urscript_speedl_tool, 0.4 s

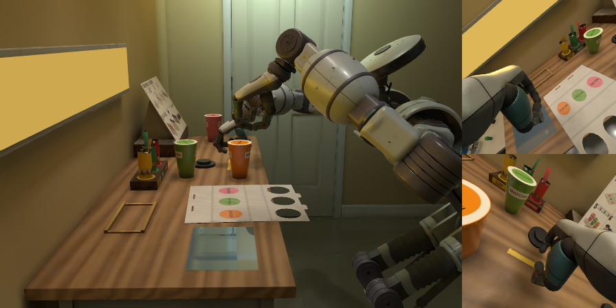R -7 459 1793, 1 100 0, -100 1 4, 12, tips 24 35 133, 26 80 135, 9 54 93. L 57 248 1210, 0 100 1, 99 0 -17, 0, tips 24 -48 133, 28 -65 135, 9 -55 86. Base. Camera 1359, 0 25 97, 100 1 0

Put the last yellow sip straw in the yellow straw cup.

speedl(in_tool([0.074, 0.002, 0.022, 0.00, 0.00, 0.00]), a=5) # right
rq_move(230) # right
set_thumb([0.000, 0.000, 0.000]) # right
set_index([0.000, 0.000, 0.000]) # right
set_middle([0.000, 0.000, 0.000]) # right
speedl(in_tool([0.000, 0.000, 0.000, 0.00, 0.00, 0.00]), a=5) # left
rq_move(255) # left
set_thumb([0.000, 0.000, 0.000]) # left
set_index([0.000, 0.000, 0.000]) # left
set_middle([0.000, 0.000, 0.000]) # left
set_base([0.000, 0.000, 0.000])
